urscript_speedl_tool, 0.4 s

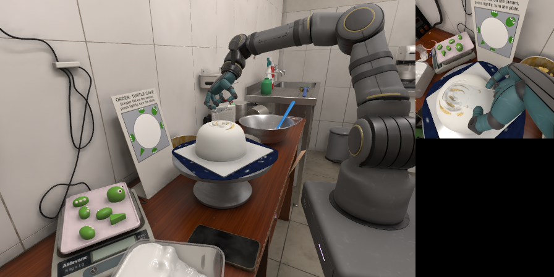R 38 134 617, 16 63 -76, -87 45 19, 24, tips 12 15 91, 14 64 92, 5 38 52. Base. Camera 1182, -1 35 94, 100 3 0

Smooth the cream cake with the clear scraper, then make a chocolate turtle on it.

speedl(in_tool([-0.028, 0.027, 0.022, -0.10, -0.24, -1.33]), a=5)
rq_move(228)
set_thumb([0.003, 0.004, -0.001])
set_index([0.002, -0.005, -0.001])
set_middle([0.000, 0.000, 0.000])
set_base([0.000, 0.000, 0.000])
